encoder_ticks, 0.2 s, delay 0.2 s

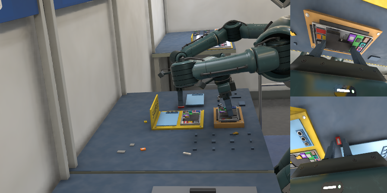R joints 92 12 -110 67 99 -73 32, 544 -51 26, 1 0 -100, 38 -93 0, 23. L joints 82 28 -96 122 -90 81 -66, 283 39 45, -19 -8 -98, 34 -94 1, 79. Torso joints 339. Base. Camera -207 1544 592, 49 -83 -29, -87 -48 -9
3096,2180,800,2815,3180,1220,2410,23,2983,2361,960,3437,1024,2965,1299,79,339,0,0,2048

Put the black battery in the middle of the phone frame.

3082,2177,798,2807,3172,1229,2407,23,2978,2361,956,3433,1018,2962,1296,73,339,0,0,2048
